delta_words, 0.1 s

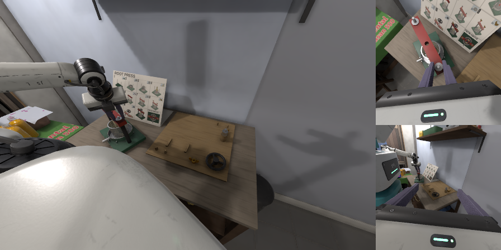R 424 142 -62, -55 19 81, 83 6 55, 128. L -323 355 462, -19 90 40, 89 -1 45, 27. Base. Head 43 41. Camera 552, 0 66 75, 100 0 0

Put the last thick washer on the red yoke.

L down 3 close 5 B500500500 E500500
